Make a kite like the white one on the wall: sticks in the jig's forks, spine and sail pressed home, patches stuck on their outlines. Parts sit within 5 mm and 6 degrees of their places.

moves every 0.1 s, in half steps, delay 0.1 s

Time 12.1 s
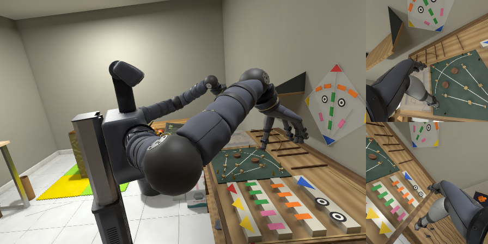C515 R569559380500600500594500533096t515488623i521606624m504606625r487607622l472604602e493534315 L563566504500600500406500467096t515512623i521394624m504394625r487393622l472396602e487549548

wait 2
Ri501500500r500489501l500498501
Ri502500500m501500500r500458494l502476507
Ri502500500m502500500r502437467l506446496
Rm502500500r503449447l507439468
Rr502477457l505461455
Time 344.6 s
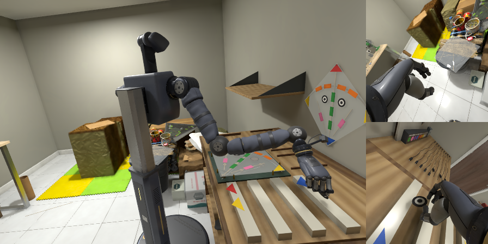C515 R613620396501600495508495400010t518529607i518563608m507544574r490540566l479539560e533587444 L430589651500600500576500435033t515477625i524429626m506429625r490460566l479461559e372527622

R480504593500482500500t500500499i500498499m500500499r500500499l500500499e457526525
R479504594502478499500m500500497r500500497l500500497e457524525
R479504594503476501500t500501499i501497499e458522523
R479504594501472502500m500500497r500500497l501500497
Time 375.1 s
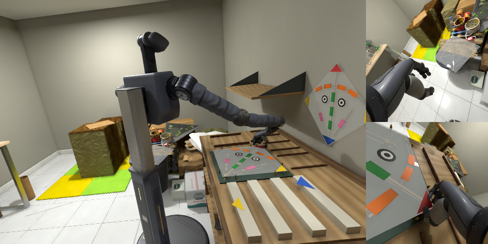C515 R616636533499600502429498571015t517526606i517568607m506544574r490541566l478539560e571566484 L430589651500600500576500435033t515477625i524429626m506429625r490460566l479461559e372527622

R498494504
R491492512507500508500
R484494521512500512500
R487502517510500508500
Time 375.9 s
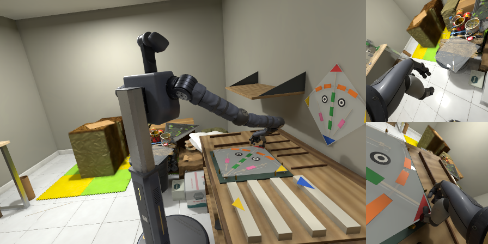C515 R613636536493599508429489570014t517527606i517568608m506544574r490541566l478539560e571566487 L430589651500600500576500435033t515477625i524429626m506429625r490460566l479461559e372527622

hold
R500482500t499497501i500502500
R500460496500504500500t499496502
R501450474500526500500t500497501
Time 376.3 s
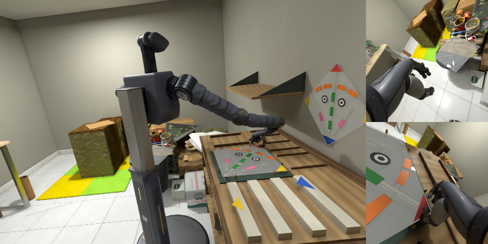C515 R613635537492599508429489570015t517526606i517568608m506544574r490541566l478539560e571567486 L430589651500600500576500435033t515477625i524429626m506429625r490460566l479461559e372527622

R498456450500548500500t500499500
R500470428500568500500e457518351
R501486418500580500500
R501496416498586501500
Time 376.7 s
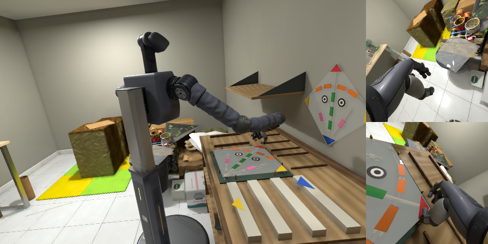C515 R613626528496600509455490589018t517523607i517570608m506544574r490541566l478539560e565571462 L431589651500600500576500435033t515477625i524429626m506429625r490460566l479461559e372527622

R501498416498588501500
R500500414500590500500
R499500412500592500500e415492406
R498500410498592501500e412502429
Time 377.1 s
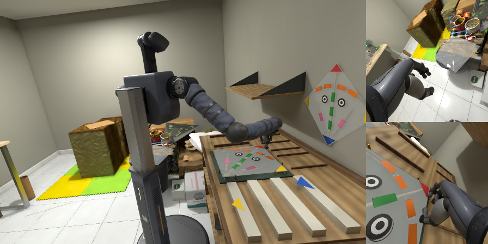C515 R614625507502600509525491596018t517523607i517570608m506544574r490541566l478539560e545569430 L431589651500600500576500435033t515477625i524429626m506429625r490460566l479461559e372527622

R500500409498592501500e409520456
R501502411498594501500e403542485
R501502411498594501500e403562517
R503502410498594501500
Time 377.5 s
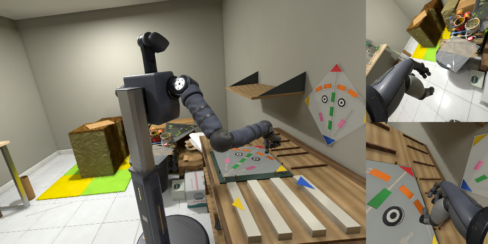C515 R614624488507600506580491559018t517523607i517570608m506544574r490541566l478539560e525576425 L430589651500600500576500435033t515477625i524429626m506429625r490460566l479461559e372527622

R503504410498594504500
R501506411498596504500
R501506411498596504500
R502504413499594503500
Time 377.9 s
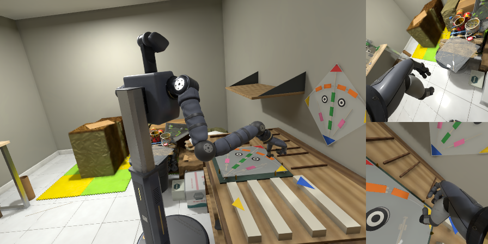C515 R615624471508600501600492503018t517523607i517570608m506544574r490541566l478539560e515587435 L430589651500600500576500435033t515477625i524429626m506429625r490460566l479461559e372527622

R502504413500594504500
R500506414500594504500e531526568
R501506416500594504500e546516559
R503504415500594504500e560508555
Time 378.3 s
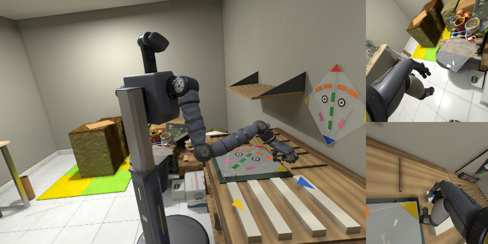C515 R616624451506600497579493439018t517523607i517570608m506544574r490541566l478539560e516594449 L430589651500600500576500435033t515477625i524429626m506429625r490460566l479461559e372527622

R503504415500594504500e573498550
R503512422500588504500e574490540
R503526433502576503500e569484531
R501540458502552503500
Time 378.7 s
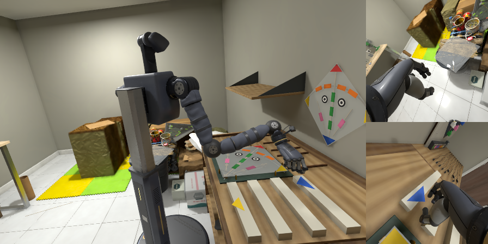C515 R616625431503600495517495402018t517523607i517570608m506544574r490541566l478539560e533594460 L431589651500600500576500435033t515477625i524429626m506429625r490460566l479461559e372527622

R500550484499524503500
R497546499
R498536504
R499522503
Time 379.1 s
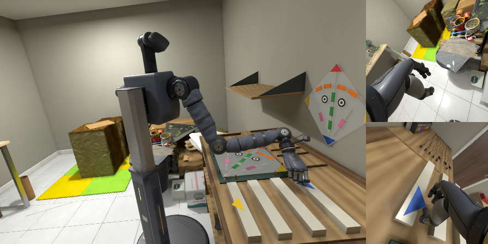C515 R616633426501600495500495400018t517523607i517570608m506544574r490541566l478539560e535593462 L431589651500600500576500435033t515477625i524429626m506429625r490460566l479461559e372527622

hold
R501504502
hold
Rt500501500i500499500
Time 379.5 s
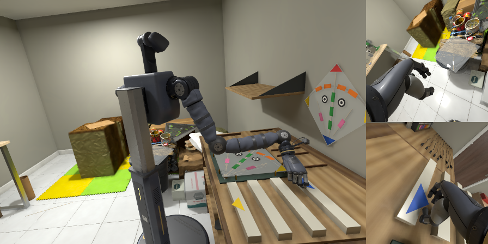C515 R616636427501600495501495400018t517523607i517570608m506544574r490541566l478539560e535593462 L431589651500600500576500435033t515477625i524429626m506429625r490460566l479461559e372527622

Rt500505500i500495500
hold
R501500502t501504500i501496500
Ri500498500
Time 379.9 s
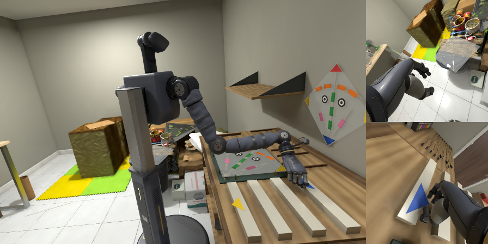C515 R616636427501600495501495400013t517527607i517566608m506544574r490541566l478539560e535593462 L430589651500600500576500435033t515477625i524429626m506429625r490460566l479461559e372527622

Rt500502500
Rt500498499i500499499
R500498500t500499499i500498499m500500498r500500498l500500498
Rt500501499i500496499m500500497r500500497
R500496500m500500497l501500497
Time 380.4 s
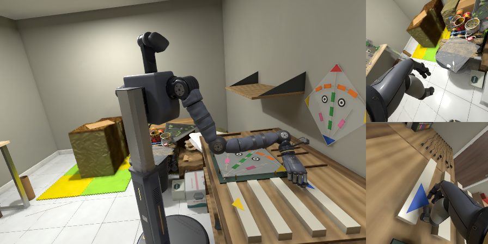C515 R616636427501600495501495400011t517528606i518564607m507544573r490541565l478539559e535593462 L430589651500600500576500435033t515477625i524429626m506429625r490460566l479461559e372527622

R500494500t500501500i500498500m500500497r500500497
R500494500t501501501i500502501m500500502r500500502l500500502
R500492500t501501500m500499503r500500502l500500502
R500488500i500503500
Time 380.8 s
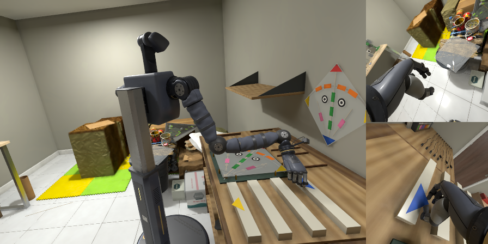C515 R616635427500600495501495400008t517530606i518562608m507544571r490540563l479539558e535593462 L431589651500600500576500435033t515477625i524429626m506429625r490460566l479461559e372527622

R500488500500500500500m500500502r500500502l500500501
hold
R498498501
Ri499502499
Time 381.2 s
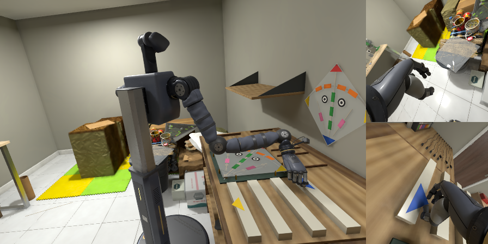C515 R616635427500600495501495400008t517530607i518564608m507543574r490540566l478539559e535593463 L431589651500600500576500435033t515477625i524429626m506429625r490460566l479461559e372527622

hold
hold
hold
R498492501t500501499i500499500
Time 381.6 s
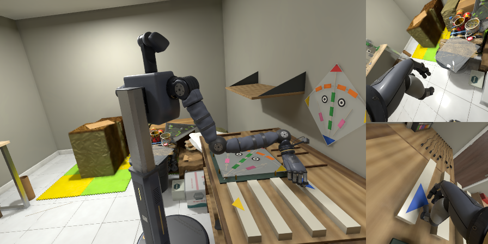C515 R616635427500600495501495400010t518530607i517565607m507543574r490540566l478539559e535593463 L431589651500600500576500435033t515477625i524429626m506429625r490460566l479461559e372527622

R498486501
R500480500
R500474500i500499500
R498466501t499502497
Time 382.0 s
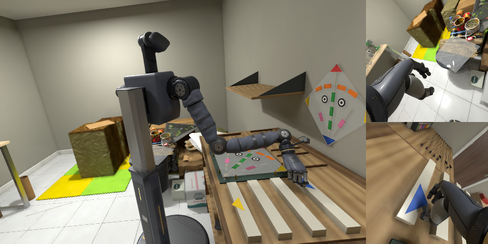C515 R616635427499600495501495400010t518529609i518564607m507543574r490540566l478539559e535593462 L431589651500600500576500435033t515477625i524429626m506429625r490460566l479461559e372527622

R495458503
R478460510502492499500t499501497
R461472516501482502500
R439486522501468502500t500500499
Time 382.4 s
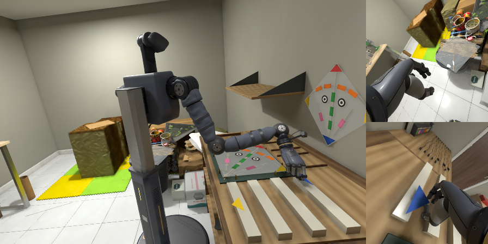C515 R612626429501600495507495400008t517531605i518564607m507543574r490540566l478539559e531595461 L430589652500600500576500435033t515477625i524429626m506429625r490460566l479461559e372527622

R423498527501460502500
R425502526500464500500t501499501e396516478
R442500520500472500500t501499502
R469502511
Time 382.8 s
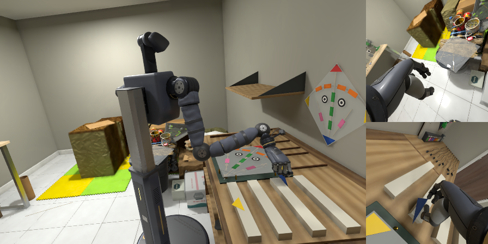C515 R598626434502600495532495405008t518531605i518564607m507543574r490540566l478539559e510598457 L430589651500600500576500435033t515477625i524429626m506429625r490460566l479461559e372527622

hold
hold
R502500499500500500500
hold
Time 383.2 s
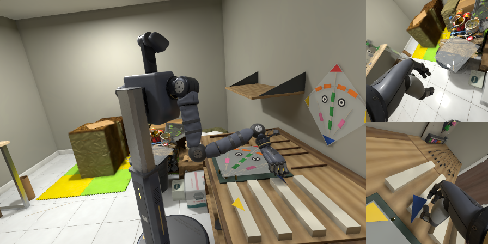C515 R597626434501600496533495406008t518530606i518564607m507543574r490540566l478539559e509598457 L431589651500600500576500435033t515477625i524429626m506429625r490460566l479461559e372527622

hold
R500500500
hold
hold
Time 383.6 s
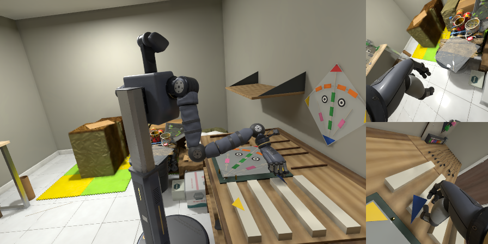C515 R596626434501600495533495406008t518530606i518564607m507543574r490540566l478539559e509598457 L430589651500600500576500435033t515477625i524429626m506429625r490460566l479461559e372527622

hold
hold
hold
Re499490470
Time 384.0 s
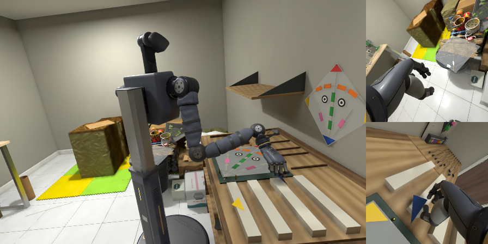C515 R597626434501600496533495406008t518530606i518564607m507543574r490540566l478539559e509598457 L430589651500600500576500435033t515477625i524429626m506429625r490460566l479461559e372527622

Re501476434
Re505464414
Re508458412
Re513452416
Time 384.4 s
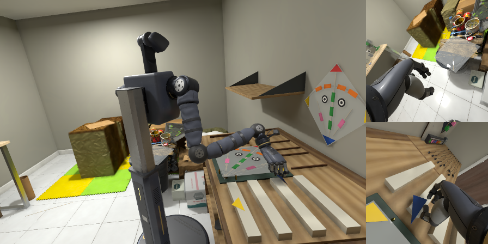C515 R597626434502600495533495406008t518530606i518564607m507543574r490540566l478539559e509592441 L430589651500600500576500435033t515477625i524429626m506429625r490460566l479461559e372527622

Re519446422
Re523444429
Re517462453
hold
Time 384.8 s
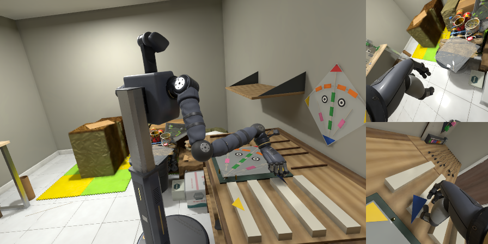C515 R597626434502600495533495406008t518530606i518564607m507543574r490540566l478539559e513583429 L430589651500600500576500435033t515477625i524429626m506429625r490460566l479461559e372527622

hold
hold
hold
hold
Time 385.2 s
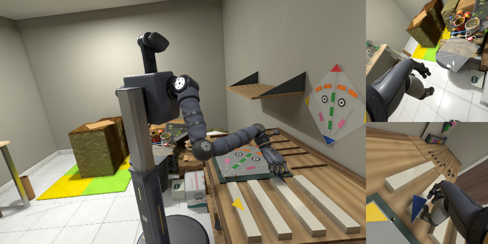C515 R597626434501600495533495406008t518530606i518564607m507543574r490540566l478539559e513581427 L430589651500600500576500435033t515477625i524429626m506429625r490460566l479461559e372527622

R474502511500490500500
R445502521500478500500
R421502528500472500500e421480472
R409502535500468500500e413470470
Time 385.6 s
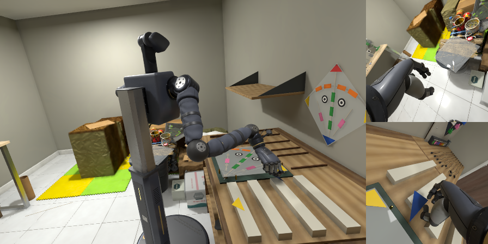C515 R589626437502600496543495410008t518530606i518564607m507543574r490540566l478539559e507580425 L431589651500600500576500435033t515477625i524429626m506429625r490460566l479461559e372527622

R404504538500468500500e409464475
R406506537502470499500e412460480
R406508537503474501500e415458485
R404506538501476502500e420460491
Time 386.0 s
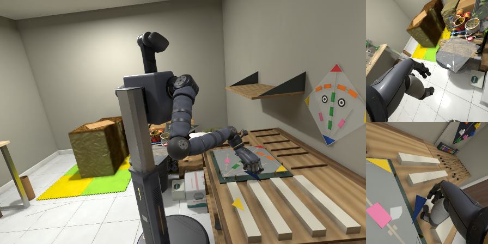C515 R567627446503600497564495423008t518530606i518564607m507543574r490540566l478539559e484571419 L431589651500600500576500435033t515477625i524429626m506429625r490460566l479461559e372527622

R404504538500484500500e424464501
R406504537500492500500e431468506
R412506536501496502500e462462490
R422512532e496460474
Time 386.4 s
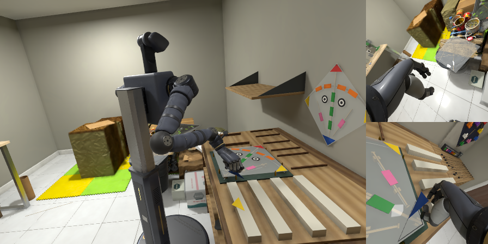C515 R546628455503600497570495429008t518530606i518564607m507543574r490540566l478539559e471563419 L430589651500600500576500435033t515477625i524429626m506429625r490460566l479461559e372527622

R451526519500498500500e509478481
R479536508e505500497
R494526501e501506502
R498508501501500502500e498502501
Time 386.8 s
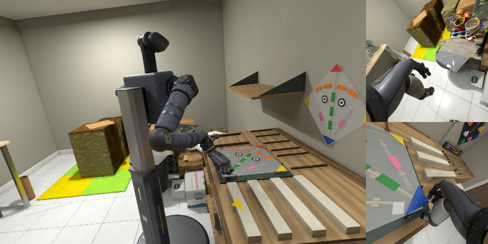C515 R540634457504600496571495429008t518530606i518564607m507543574r490540566l478539559e472561417 L431589651500600500576500435033t515477625i524429626m506429625r490460566l479461559e372527622

R500500500t499500500
hold
hold
hold
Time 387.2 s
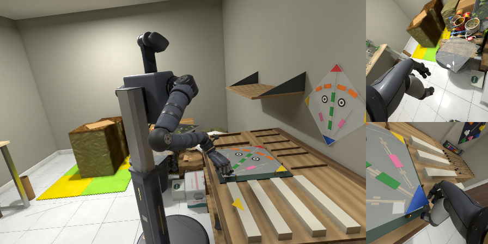C515 R539634457503600497571496429008t517530606i518564607m507543574r490540566l478539559e472561417 L430589651500600500576500435033t515477625i524429626m506429625r490460566l479461559e372527622

R502500499
R502500499
R502500499
hold
Rt501499500
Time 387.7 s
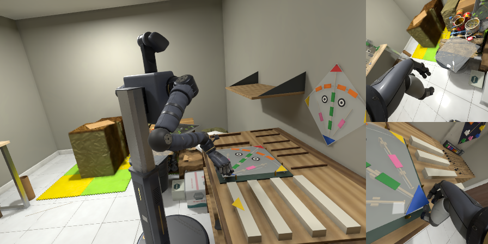C515 R540634457503600497571496429008t517530606i518564607m507543574r490540566l478539559e472561417 L430589651500600500576500435033t515477625i524429626m506429625r490460566l479461559e372527622

hold
R498502501504504495500e501496497
R497504502510512489500e502490492
R497506502512514488500e502490492
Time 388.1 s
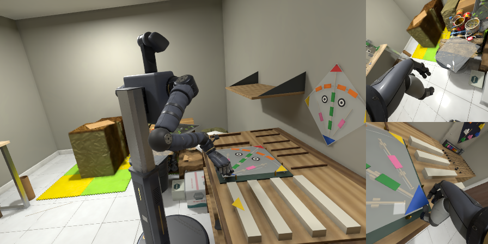C515 R540634457505600499569496428009t518530606i518564607m507543574r490540566l478539559e472561416 L430589651500600500576500435033t515477625i524429626m506429625r490460566l479461559e372527622

R498510501
R500510500t500501500
R500508500
R500506500
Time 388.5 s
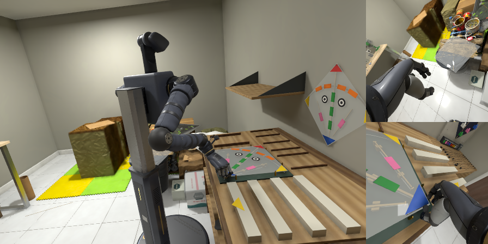C515 R540636458509600503565496424009t518530606i518564607m507543574r490540566l478539559e472560416 L430589651500600500576500435033t515477625i524429626m506429625r490460566l479461559e372527622

hold
Rt499500500
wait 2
Rt499492500i499506500
R499500498t499490501
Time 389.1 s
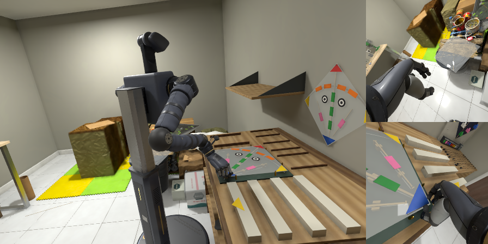C515 R540636458509600503565496424009t517530606i518564607m507543574r490540566l478539559e472560416 L430589651500600500576500435033t515477625i524429626m506429625r490460566l479461559e372527622

Rt499490501
Ri500502500
Rt500498500
Rt500501500
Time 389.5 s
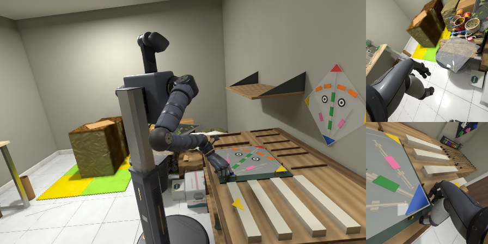C515 R540636457509600503565496424021t516520607i517570608m507543574r490540566l478539559e472560416 L430589651500600500576500435033t515477625i524429626m506429625r490460566l479461559e372527622

R498500497t500503499
R495500496
R495500496t500502500
hold
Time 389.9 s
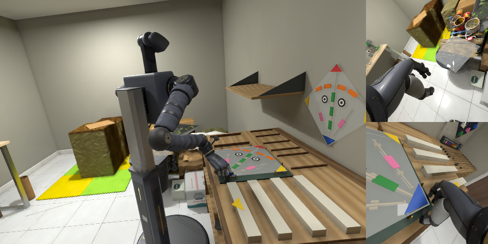C515 R539636457509600503565496424019t516522606i517570608m507543574r490540566l478539559e471559416 L431589651500600500576500435033t515477625i524429626m506429625r490460566l479461559e372527622

hold
hold
hold
R503494501
R506490506499498503500
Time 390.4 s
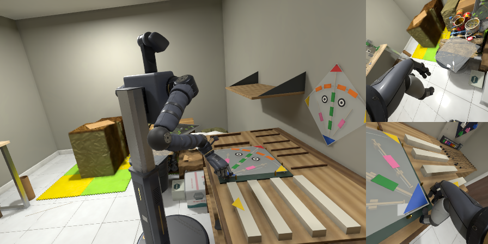C515 R539636457509600503565496424019t516523607i517570608m507543574r490540566l478539559e471559416 L431589651500600500576500435033t515477625i524429626m506429625r490460566l479461559e372527622

R518494515497492511500
R529502525494486517500
R523510519496490514500
R509512507499496505500
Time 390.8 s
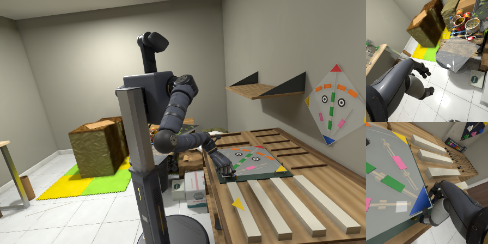C515 R543636461500600500570500429019t516523606i517570607m507543574r490540566l478539559e479564416 L431589651500600500576500435033t515477625i524429626m506429625r490460566l479461559e372527622

R497508499
R497506499
R499500498e507498496
R503494494498500501500i499501501
